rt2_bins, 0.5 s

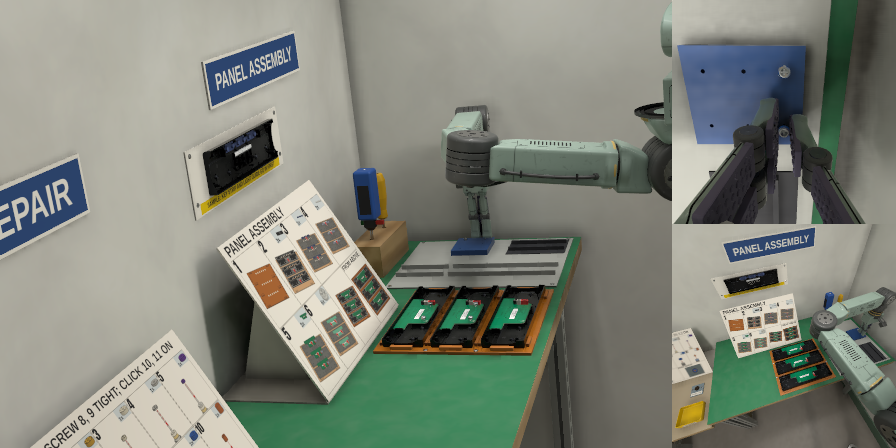R 684 -238 37, 1 0 -100, 13 -99 0, 8. Base. Camera -59 1842 694, 45 -85 -27, -89 -44 -13

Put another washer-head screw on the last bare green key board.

0 98 187 144 128 128 128 243 128 128 128
